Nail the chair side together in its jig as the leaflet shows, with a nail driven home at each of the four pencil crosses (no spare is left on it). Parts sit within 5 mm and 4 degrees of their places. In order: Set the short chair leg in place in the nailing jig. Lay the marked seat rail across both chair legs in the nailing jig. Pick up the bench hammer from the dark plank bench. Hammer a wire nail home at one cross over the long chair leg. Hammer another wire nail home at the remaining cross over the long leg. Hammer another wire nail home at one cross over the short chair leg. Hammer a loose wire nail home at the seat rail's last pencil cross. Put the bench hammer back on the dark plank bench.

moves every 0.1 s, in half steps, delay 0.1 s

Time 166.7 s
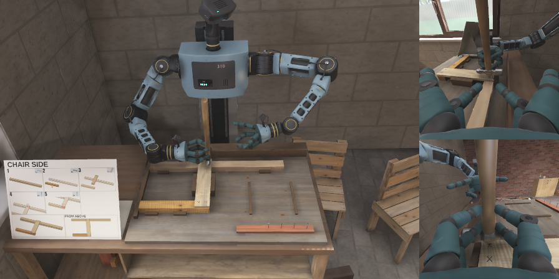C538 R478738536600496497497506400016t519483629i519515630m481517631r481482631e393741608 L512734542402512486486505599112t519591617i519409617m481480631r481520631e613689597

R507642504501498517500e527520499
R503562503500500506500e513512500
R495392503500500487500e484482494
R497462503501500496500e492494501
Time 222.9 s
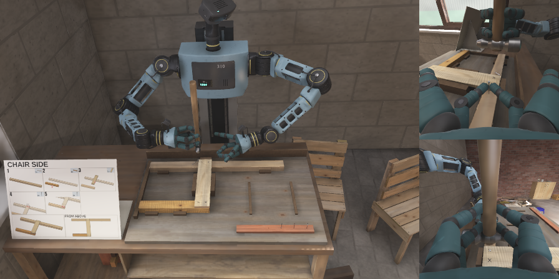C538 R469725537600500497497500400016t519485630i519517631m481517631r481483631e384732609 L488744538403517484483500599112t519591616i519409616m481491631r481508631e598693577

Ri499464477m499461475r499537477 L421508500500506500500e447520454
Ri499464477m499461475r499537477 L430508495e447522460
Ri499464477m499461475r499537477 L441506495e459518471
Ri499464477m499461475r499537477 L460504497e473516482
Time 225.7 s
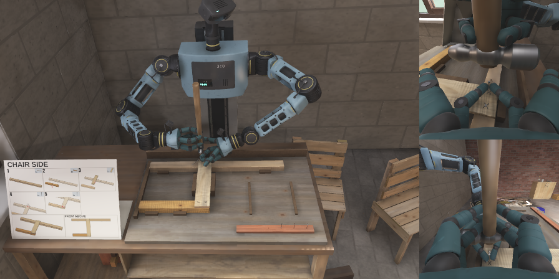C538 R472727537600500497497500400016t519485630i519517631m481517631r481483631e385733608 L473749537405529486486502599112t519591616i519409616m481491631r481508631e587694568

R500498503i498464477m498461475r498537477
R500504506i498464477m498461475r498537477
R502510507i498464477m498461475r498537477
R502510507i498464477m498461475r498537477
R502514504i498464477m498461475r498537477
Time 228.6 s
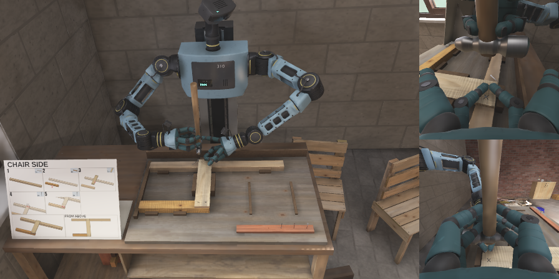C538 R470725537600500497497499400016t520485630i519517631m481517631r481483631e384733609 L480749538405529486486502599112t519591616i519409616m481492631r481508631e592691571

R499492504i498464477m498461475r498537476 L593476511500498500500
Ri498464477m498461475r498537476 L593472498500492500500
Ri498464477m498461475r498537477 L589474479499484502500
Ri498464477m498461475r498537477 L578484451497474503500e544510551
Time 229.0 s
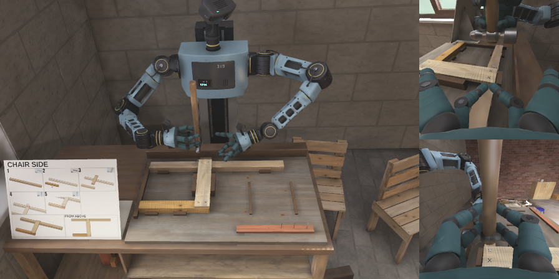C538 R469725537600500497497499400016t520485630i519517631m481517631r481483631e384732609 L497745538406529481481502598112t519591616i519409616m481492631r481508631e601684581

Ri498464477m498461475r498537476 L568496429496466505500e537534542
Ri498464477m498461475r498537476 L564504416495460506500e528546532
Ri498464477m498461475r498537476 L563508411495456506500
Ri498464477m498461475r498537476 L562510409495456506500
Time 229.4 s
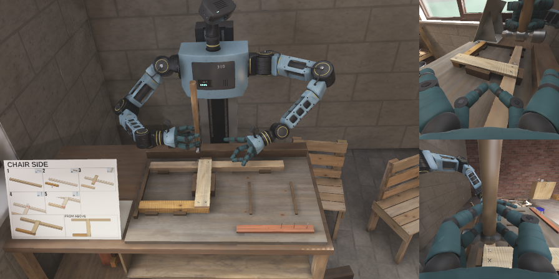C538 R469725537600500497497500400016t520485630i519517631m481517631r481483631e384732609 L508745523412525460460503591112t519591616i519409616m481492631r481508631e607690587

Rt499525487i498464477m498461475r498537477 L562510409495454506500
Ri498464477m498461475r498537477 L562510409495454506500
Ri498464478m498461475r498537477 L561510410495454506500
Ri498464478m498461475r498537477 L561510407495454506500
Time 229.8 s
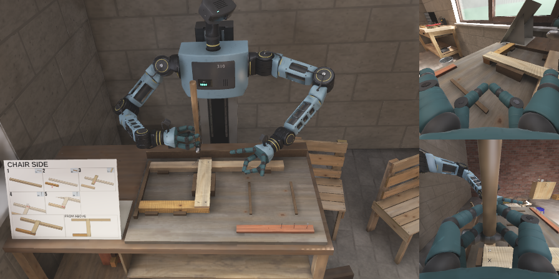C538 R470725537600500497497500400016t519485630i519517631m481517631r481483631e384732609 L519746506425520437437504577112t519591617i519409616m481492631r481508631e608699590

Ri498464478m498461475r498537477 L561510407495454506500e485528484
Ri498464478m498461475r498537477 L561510407495454506500
Ri498464478m498461475r498537477 L559510406496454505500
Ri498464478m498461475r498537477 L559510406496454505500
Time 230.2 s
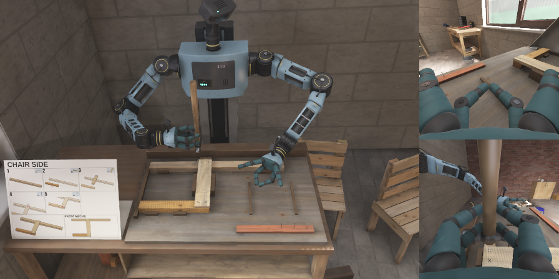C538 R470725537600500497497500400016t519485630i519517631m481517631r481483631e384732609 L530748489443516419418503558112t519591617i519409616m481492631r481508631e605704586

Ri498464478m498461475r498537477 L558510408496454505500
Ri498464478m498461475r498537477 L557510409495454506500
Ri498464478m498461475r498537477 L551512412495458506500
Ri498464478m498461475r498537477 L539516420496466505500
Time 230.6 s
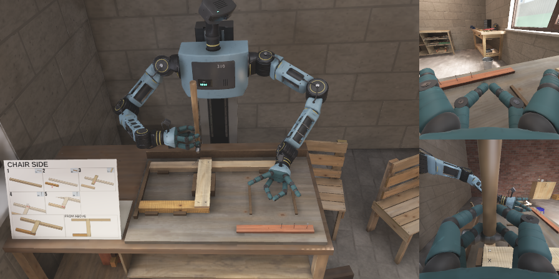C538 R470725537600500497497500400016t519485630i519517631m481517631r481483631e384732609 L540750474463512408407501537112t519591617i519409616m481492631r481508631e600706581

Ri498464478m498461475r498537477 L526522430497476503500
Ri498464478m498461475r498537477 L511526441
Ri498464478m498461475r498537477 L503528453
Ri498464478m498461475r498537477 L499522467
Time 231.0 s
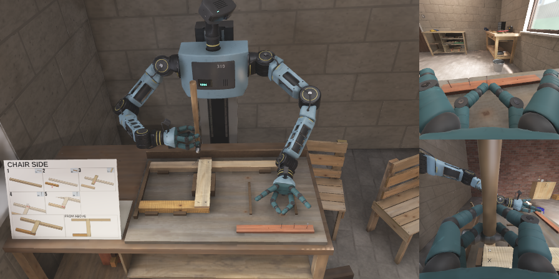C538 R469725537600500497497500400016t519485630i519517631m481517631r481483631e384732609 L545754461475510404403500525112t519591617i519409616m481492631r481508631e591710574

Ri498464478m498461475r498537477 L496514480501498498500
Ri498464478m498461475r498537477 L497506492
Ri498464478m498461475r498537477
Ri498464478m498461475r498537477
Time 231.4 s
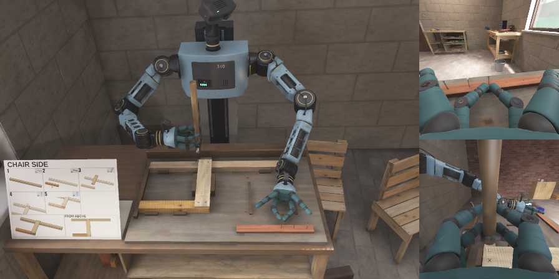C538 R469725537600500497497500400016t519485630i519517631m481517631r481483631e384732609 L545757457476511404403500524112t519591617i519409616m481492631r481508631e586713572

Ri498464478m498461475r498537477
Ri498464478m498461475r498537477
Ri498464478m498461475r498537477 Lm500493499r500507499
Ri498464478m498461475r498537477
Ri498464478m498461475r498537477 Lm500492500r500508500
Ri498464478m498461475r498537477 Lm500493501r500508501
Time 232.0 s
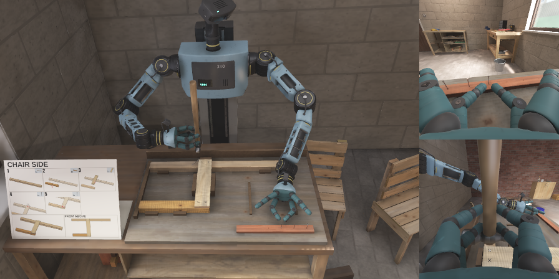C538 R469725537600500497497500400016t519485630i519517631m481517631r481483631e384732609 L545757457476511403403500524112t519591617i519409616m481486631r481514630e586713571

Ri498464478m498461475r498537477
Ri498464478m498461475r498537477 Lm500496500
Ri498464478m498461475r498537477 Lm500498500r500502500
Ri498464478m498461475r498537477
Rt501525487i498464478m498461475r498537477
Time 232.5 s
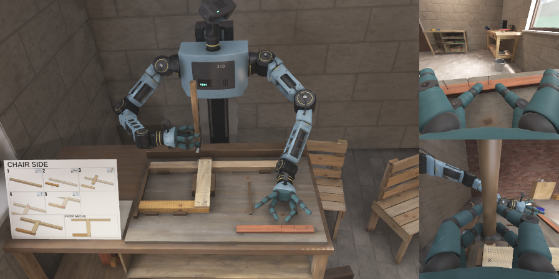C538 R469725537600500497497500400016t519485630i519517631m481517631r481483631e384732609 L545757457476511403403500524112t519591617i519409616m481481631r481520631e586713571

Ri498464478m498461475r498537477
Ri498464478m498461475r498537477
Rt500525487i498464477m498461475r498537477
Ri498464477m498461475r498537477
Ri498464478m498461475r498537477
Ri498464478m498461475r498537477 L499498502
Ri498464478m498461475r498537477 L498500496
Ri498464477m498461475r498537477 L497502492
Ri498464477m498461475r498537477 L496504483
Ri498464478m498461475r498537477 L494506476
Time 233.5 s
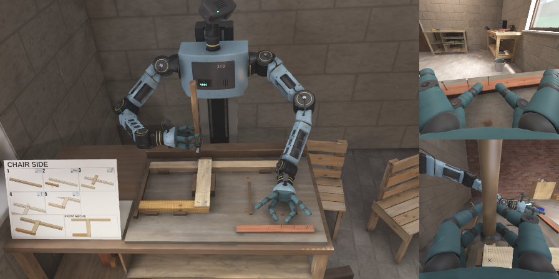C538 R469725537600500497497500400016t520485630i519517631m481517631r481483631e384732609 L544757456476511403403500524112t519591617i519409616m481481631r481520631e584713571

Ri498464478m498461475r498537477 L492508475
Ri498464478m498461475r498537477 L493506481
Ri498464478m498461475r498537477 L496504489
Ri498464478m498461475r498537477 L500502494
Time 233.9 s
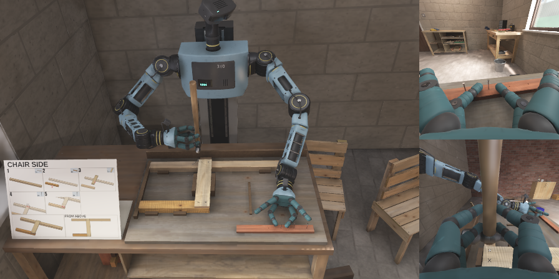C538 R469725537600500497497500400016t520485630i519517631m481517631r481483631e384732609 L543759452476511404403500524112t519591617i519409616m481481631r481520631e579715568

Ri498464478m498461475r498537477 L498500499
Ri498464478m498461475r498537477
Ri498464478m498461475r498537477
Ri498464478m498461475r498537477
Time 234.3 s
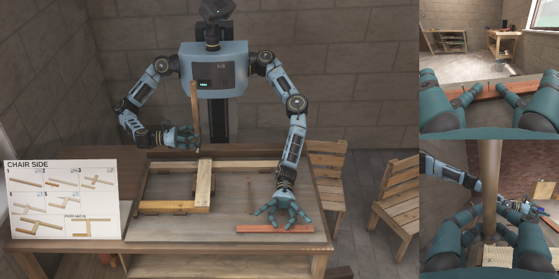C538 R469725537600500497497500400016t520485630i519517631m481517631r481483631e384732609 L543760450476511403403500524112t519591617i519409616m481481631r481520631e577716568

Ri498464478m498461475r498537477
Ri498464478m498461475r498537477
Ri498464478m498461475r498537477
Ri498464478m499461475r498537477 L502496504
Ri498464478m499461475r499537477
Ri499464478m499461475r499537477 L502494504
Ri499464478m499461475r499537477
Ri499464478m499461475r499537477
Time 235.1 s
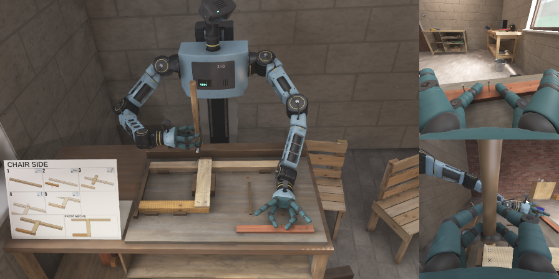C538 R469725537600500497497500400016t520485630i519517631m481517631r481483631e384732609 L543759451476511403403500524112t519591617i519409616m481481631r481520631e577716568

Ri499464478m499461475r499537477
Ri499464478m499461475r499537477
Ri499464478m499461475r499537477
Ri499464478m499461475r499537477
Ri499464478m499461475r499537477 L500498506
Ri499464478m499461475r499537477
Ri499464478m499461475r499537477 L500498506
Ri499464478m499461475r499537477 L500498506
Ri499464478m499461475r499537477 L500498506
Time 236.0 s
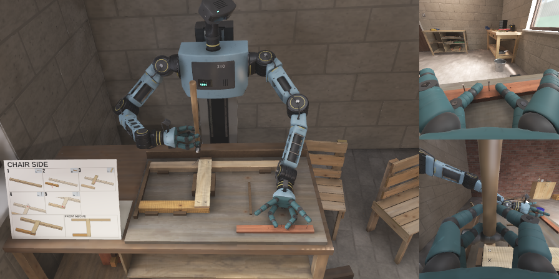C538 R469725537600500497497500400016t520485630i519517631m481517631r481483631e384732609 L543759451476511403403500524112t519591617i519409616m481481631r481520631e578716568

Ri499464478m499461475r499537477
Ri499464478m499461475r499537477
Ri499464478m499461475r499537477
Ri499464478m499461475r499537477
Ri499464478m499461475r499537477
Ri499464478m499461475r499537477
Ri499464478m499461475r499537477
Ri499464478m499461475r499537477 L499496502
Ri499464478m499461475r499537477
Ri499464478m499461475r499537477
Ri499464478m499461475r499537477
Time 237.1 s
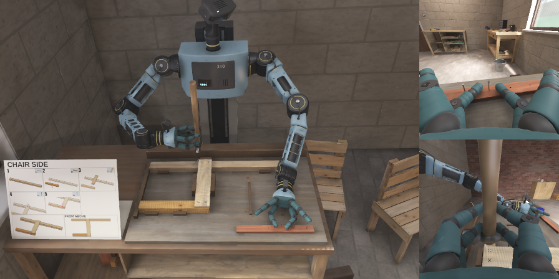C538 R469725537600500497497500400016t519485630i519517631m481517631r481483631e384732609 L543759451476511403403500524112t519591617i519409616m481481631r481520631e578716568

Rt499525487i499464478m499461475r499537477
Ri499464478m499461475r499537477
hold
Lm500508501r500493501
hold
Lm500508500r500492500
Ri499464478m499461475r499537477 Lm500507499r500492499
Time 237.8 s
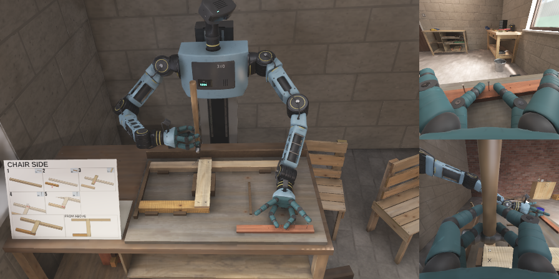C538 R469725537600500497497500400016t519485630i519517631m481517631r481483631e384732609 L543759451476511403403500524112t519591617i519409616m481487632r481514632e578716568

hold
Ri499464478m499461475r499537477
Ri499464478m499461475r499537477
Ri499464478m499461475r499537477
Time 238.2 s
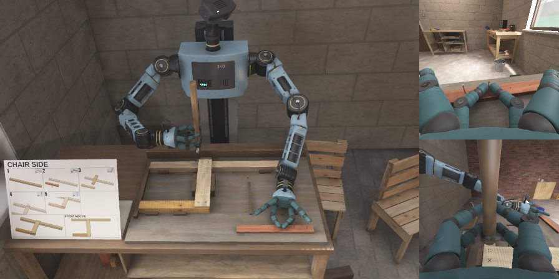C538 R469725537600500497497500400016t519485630i519517631m481517631r481483631e384732609 L543759451476511403403500524112t519591617i519409616m481491631r481508631e578716568

Ri499464478m499461475r499537477
Ri499464478m499461475r499537477
Ri499464478m499461475r499537477
Ri499464478m499461475r499537477
Ri499464478m499461475r499537477
Ri499464478m499461475r499537477
Ri499464478m499461475r499537477
Ri499464478m499461475r499537477 L500494503
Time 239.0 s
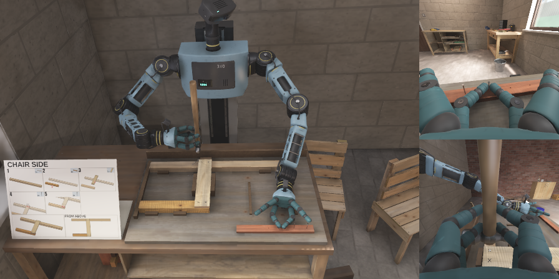C538 R469725537600500497497500400016t519485630i519517631m481517631r481483631e384732609 L543759451476511403403500524112t519591617i519409616m481491631r481508631e578716568

Ri499464478m499461475r499537477 L500486503
Ri499464478m499461475r499537477 L499474502
Ri499464478m499461475r499537477 L497460503
Ri499464478m499461475r499537477 L494446510497504500500e524468500
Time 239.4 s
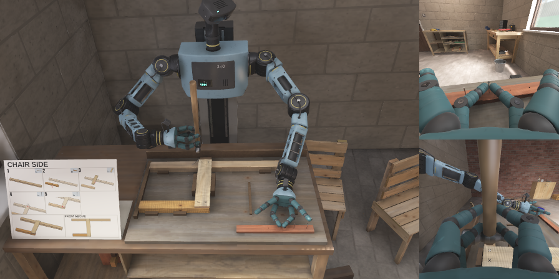C538 R469725537600500497497500400016t519485630i519517631m481517631r481483631e384732609 L543757451476511403403500524112t519591617i519409616m481491631r481508631e578715568

Ri499464478m499461475r499537477 L488440526500510500500e542460510
Ri499464478m499461475r499537477 L473448556500520500500
Ri499464478m499461475r499537477 L458464583501530498500
Ri499464478m499461475r499537477 L446478606501540498500
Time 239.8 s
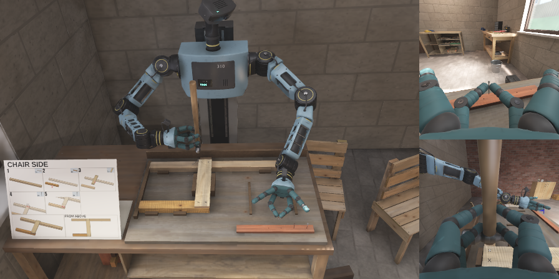C538 R469725537600500497497500400016t519485630i519517631m481517631r481483631e384732609 L539747458467511406406500533112t519591617i519409616m481491631r481508631e589707572

Ri499464478m499461475r499537477 L438486618501546498500
Ri499464478m499461475r499537477 L433490624500548500500
Ri499464478m499461475r499537477 L432494626500550500500e544486541
Ri498464478m499461475r499537477 L432494626501550498500e537480534
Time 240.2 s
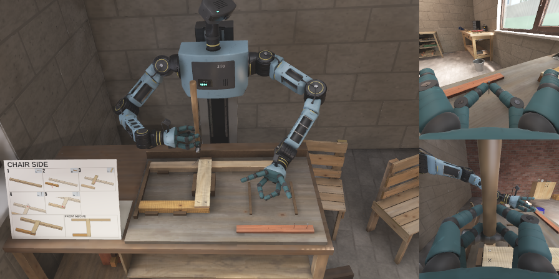C538 R469725537600500497497500400016t519485630i519517631m481517631r481483631e384732609 L529746477446512417416501554112t519591616i519409616m481491631r481508631e597706578

Ri498464478m499461475r499537477 L432496626501550498500e527470523
Ri498464478m499461475r498537477 L432494626501550498500r500499500
Ri498464478m498461475r498537477 L430496627501550498500
Rt501525487i498464478m498461475r498537477 L430496627501550498500
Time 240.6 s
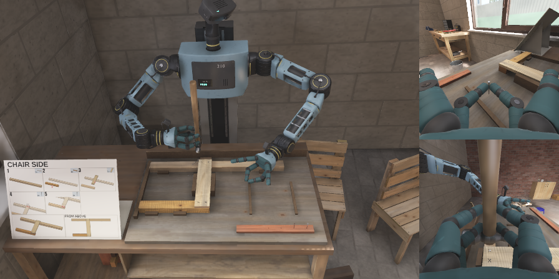C538 R469725537600500497497499400016t519485630i519517631m481517631r481483631e384732609 L517745499425513436435501576112t519591616i519409616m481491631r481508631e603702584

Ri498464478m498461475r498537477 L432496626503550497500
Ri498464478m498461475r498537477 L432496626503552497500m500502499r500498499
Rt500525487i498464478m498461475r498537477 L432496623503550497500
Ri498464478m498461475r498537477 L430498616501548498500
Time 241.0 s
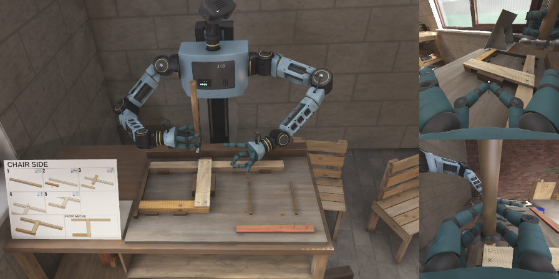C538 R469725537600500497497500400016t520485630i519517631m481517631r481483631e384732609 L504744521409515460460501592112t519591616i519409616m481492631r481508631e605696585

Ri498464478m498461475r498537477 L428500602501542498500m500503499r500499499
Ri498464478m499461475r498537477 L423502574501532498500
Ri498464478m499461475r499537477 L418506543501522498500
Ri498464478m499461475r499537477 L415508517r500499500e445518448
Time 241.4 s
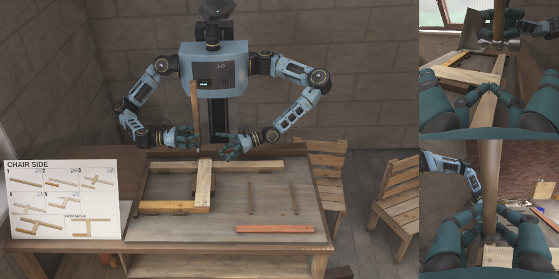C538 R470725537600500497497499400016t520485630i519517631m481517631r481483631e384732609 L491744537403516482482501598112t519591616i519409616m481492631r481508631e602694581

Ri499464478m499461475r499537477 L418508501m500501500
Ri499464478m499461475r499537477 L427506496
Ri499464478m499461475r499537477 L441506495
Ri499464478m499461475r499537477 L460504497
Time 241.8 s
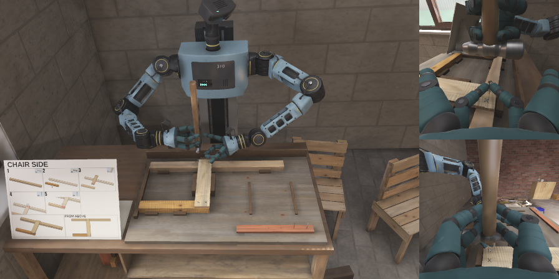C538 R469725537600500497497500400016t520485630i519517631m481517631r481483631e384732609 L477746538402516486486500599112t519591616i519409616m481492631r481508631e593697572

Ri499464478m499461475r499537477 L477502499
Ri499464478m499461475r499537477
Ri499464478m499461475r499537477
Ri499464478m499461475r499537477
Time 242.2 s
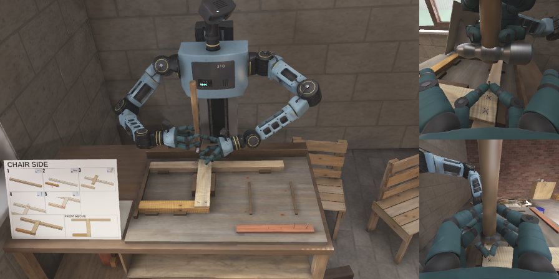C538 R469725537600500497497500400016t520485630i519517631m481517631r481483631e384732609 L473746537402516486485500599112t519591616i519409616m481492631r481508631e589700570

Ri499464478m499461475r499537477
Ri499464478m499461475r499537477
Ri499464478m499461475r499537477
Ri499464478m499461475r499537477
Ri499464478m499461475r499537477
R502498501i499464478m499461475r499537477 L500500503
R506502502i499464478m499461475r499537477 L500504503500500503500
R509504502i499464478m499461475r499537477 L500508503
R511506502i499464478m499461475r499537477 L502510501
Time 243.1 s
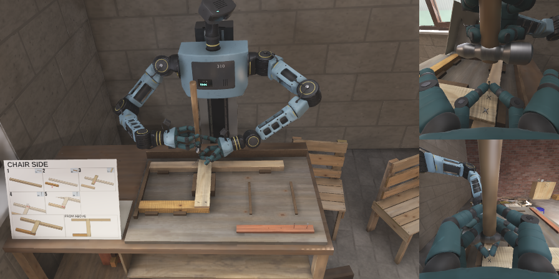C538 R470725537600500497497499400016t520485630i519517631m481517631r481483631e384733609 L473747537402515485485500599112t519591616i519409616m481492631r481508631e589701570

R511504502i499464478m499461475r499537477 L502510501
R510504503i499464478m499461475r499537477 L500508503
R507502504i499464478m499461475r499537477 L500506503
Ri499464478m499461475r499537477
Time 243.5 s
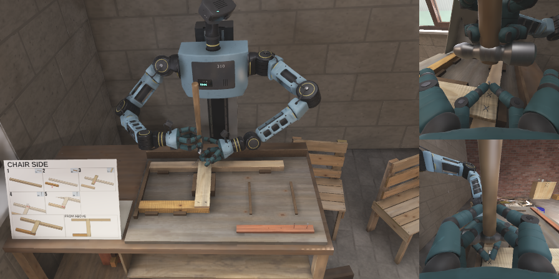C538 R472727537600500497497500400016t520485630i519517631m481517631r481483631e385734608 L473749537402515485485500599112t519591616i519409616m481492631r481508631e588702570

Ri499464478m499461475r499537477
Ri499464478m499461475r499537477 L500500503
Ri499464478m499461475r499537477
Ri499464478m499461475r499537477
Ri499464478m499461475r499537477
Ri499464478m499461475r499537477
Ri499464478m499461475r499537477
R502502504i499464478m499461475r499537477
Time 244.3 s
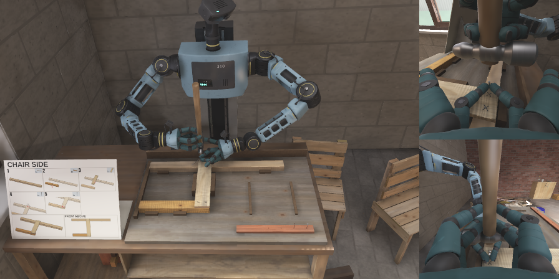C538 R472727537600500497497500400016t520485630i519517631m481517631r481483631e385734608 L473749537402515485485500599112t519591616i519409616m481492631r481508631e588702570

R503510505
R503512505
R502508504
R500542503
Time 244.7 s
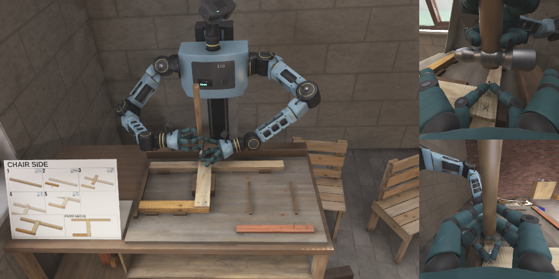C538 R472729537600500497497500400016t520485630i519517631m481517631r481483631e386734609 L473749537402515485485500599112t519591616i519409616m481492631r481508631e588702570

R498592499
R498560496
R497466495e496488486
R497430497e482474484 Lm500500499r500499500
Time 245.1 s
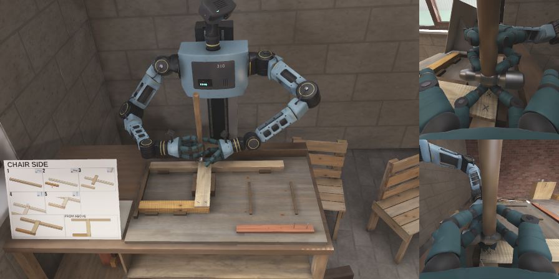C538 R472736537600500497497500400016t520485630i519517631m481517631r481483631e388737609 L473749537402515485485500599112t519591616i519409616m481492631r481508631e588702570

R498438499e486478485
hold
L500498503499500502500r500499499
hold
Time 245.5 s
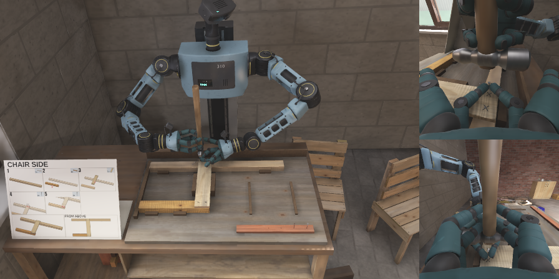C538 R472729536600500497497500400016t520485630i519517631m481517631r481483631e386734608 L473749537402515486485500599112t519591616i519409616m481492631r481508631e588702570

Lr500499499
R500496503 Lm500500501r500498499
R499454504499500492500
R496402507499500483500
